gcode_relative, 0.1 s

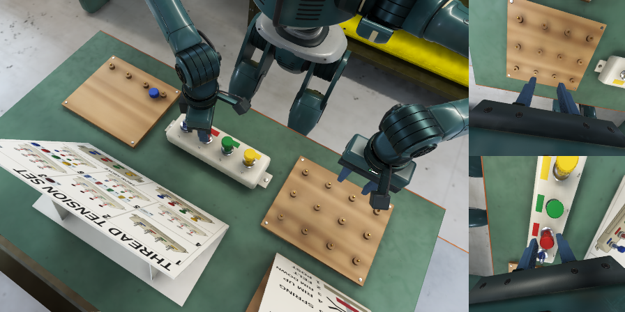R 451 -11 96, 0 0 -100, 90 43 0, 37. L 406 329 129, -1 0 -100, 1 -100 0, 42. Base. Camera 733 225 706, -38 -21 -90, -53 85 3

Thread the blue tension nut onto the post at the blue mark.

T1 G91 G1 X-0.1 Y-0.6 Z5.4
